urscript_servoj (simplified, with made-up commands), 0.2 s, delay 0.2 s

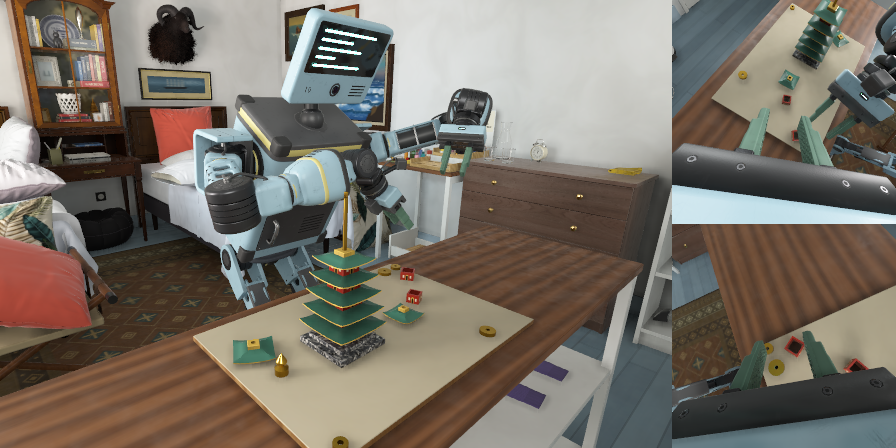R joints 114 29 -77 118 -98 60 12, 445 45 172, 15 64 -75, 98 -21 1, 47. L joints 144 49 -91 103 -61 62 -15, 533 122 310, 23 -63 -74, -94 -35 0, 37. Torso joints 362. Base. Camera 1113 -774 477, -72 64 -29, 66 75 2
right: servoj([1.9977, 0.5115, -1.3494, 2.0618, -1.7150, 1.0554, 0.2057])
right: rq_move(146)
left: servoj([2.5068, 0.8543, -1.5871, 1.7940, -1.0593, 1.0814, -0.2636])
left: rq_move(170)
set_torso([0.362])
set_base([0.000, 0.000, 0.0000])

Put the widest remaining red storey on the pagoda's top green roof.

right: servoj([1.9396, 0.3902, -1.4624, 2.1537, -2.2698, 1.2595, 0.9799])
left: servoj([2.5103, 0.8516, -1.5829, 1.7899, -1.0558, 1.0866, -0.2621])
